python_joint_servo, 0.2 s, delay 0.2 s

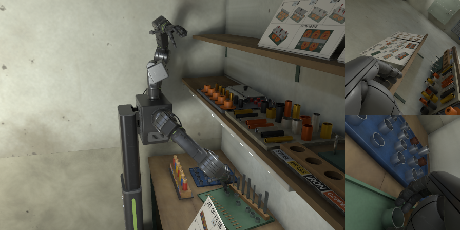R joints 48 52 -95 99 42 -17 -8, 442 -155 832, 27 -4 -96, 32 95 5, 30, tips 13 17 105, 20 60 106, 5 58 106, -8 34 55, -18 33 50. L joints 157 21 -63 81 124 -65 25, 181 -84 1701, 30 -53 -80, -18 79 -59, 81, tips 13 10 103, 18 -89 104, 3 -90 105, -11 -90 102, -24 -88 86. Torso joints 850. Base. Camera -227 -1563 1816, 23 92 -32, 97 -25 -2
right.servo_j([0.836, 0.908, -1.652, 1.720, 0.741, -0.289, -0.139])
right.gripper.move(0.030)
right.move_thumb(0.013, 0.017, 0.105)
right.move_index(0.020, 0.060, 0.106)
right.move_middle(0.005, 0.058, 0.106)
right.move_ring(-0.008, 0.034, 0.055)
right.move_little(-0.018, 0.033, 0.050)
left.servo_j([2.734, 0.369, -1.092, 1.409, 2.170, -1.130, 0.432])
left.gripper.move(0.081)
left.move_thumb(0.013, 0.010, 0.103)
left.move_index(0.018, -0.089, 0.104)
left.move_middle(0.003, -0.090, 0.105)
left.move_ring(-0.011, -0.090, 0.102)
left.move_little(-0.024, -0.088, 0.086)
torso.move(0.850)
base.move(0.000, 0.000, 0.000)

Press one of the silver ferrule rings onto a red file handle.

right.servo_j([0.829, 0.895, -1.654, 1.695, 0.739, -0.275, -0.143])
right.gripper.move(0.008)
right.move_thumb(0.013, 0.019, 0.104)
right.move_index(0.020, 0.049, 0.106)
right.move_middle(0.005, 0.053, 0.105)
